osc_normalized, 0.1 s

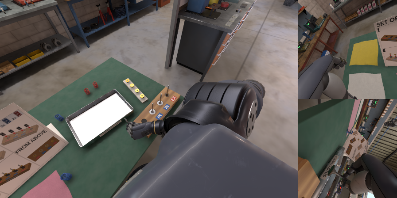R 327 -178 101, 92 -6 -39, 7 100 0, 0, tips 15 38 124, 17 55 126, 7 45 63, -11 43 56, -22 42 51. L 370 560 341, 0 0 -100, -82 -57 0, 96, tips 15 12 123, 21 -106 124, 4 -106 125, -13 -107 122, -28 -104 102. Base. Head -50 55. Camera 97 -55 675, 37 -44 -82, -77 -64 0

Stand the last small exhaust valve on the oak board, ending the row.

[-0.018, -0.065, 0.003, 0.000, 0.000, 0.000, 1.00, 0.000, 0.000, 0.000, 0.000, 0.000, 0.000, 0.000, 0.000, 0.000, 0.000, 0.000, 0.000, 0.000, 0.000, 0.000, 0.000, 0.000, 0.000, 0.000, 0.000, 0.000, -1.00, 0.000, 0.000, 0.000, 0.000, 0.000, 0.000, 0.000, 0.000, 0.000, 0.000, 0.000, 0.000, 0.000, 0.000, 0.000, 0.000, 0.000, 0.000, 0.000, 0.000]
